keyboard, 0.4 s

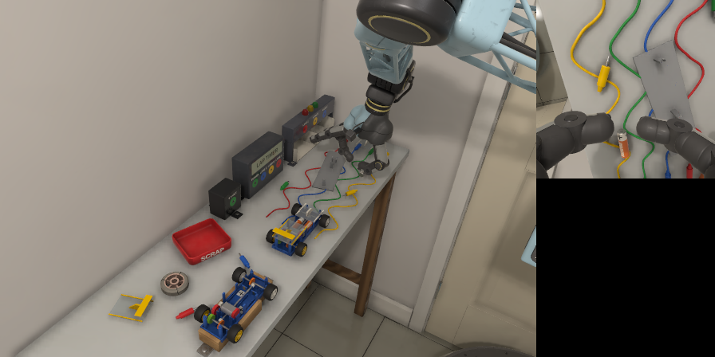R 236 650 982, -15 98 13, -69 -20 70, 20, tips 0 -23 158, 30 125 157, 0 20 160, -30 125 157. Camera 730, 1 58 81, 100 -1 0

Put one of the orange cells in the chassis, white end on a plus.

> d41 f31 w58 q8
